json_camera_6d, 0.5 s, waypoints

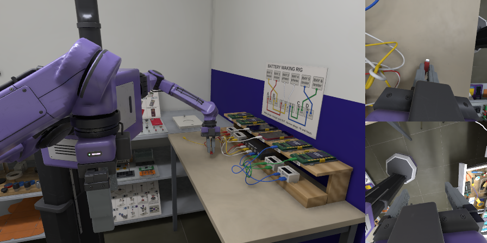R -126 132 390, 1 95 30, 21 29 -93, 94. L 148 150 1226, 3 100 -1, -100 3 -6, 12. Base. Camera 556, -1 -95 -30
{"right": {"position": [-0.126, 0.132, 0.390], "rotation": [0.978, -0.072, 0.195, 0.208, 0.291, -0.934], "gripper": 0.094}, "left": {"position": [0.148, 0.150, 1.226], "rotation": [0.063, -0.011, -0.998, -0.997, 0.033, -0.064], "gripper": 0.012}, "base": [0.000, 0.000, 0.000]}

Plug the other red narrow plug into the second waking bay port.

{"right": {"position": [-0.126, 0.132, 0.390], "rotation": [0.978, -0.068, 0.196, 0.207, 0.288, -0.935], "gripper": 0.094}, "left": {"position": [0.159, 0.051, 1.236], "rotation": [0.623, -0.082, -0.778, -0.754, 0.200, -0.625], "gripper": 0.000}, "base": [0.000, 0.000, 0.000]}
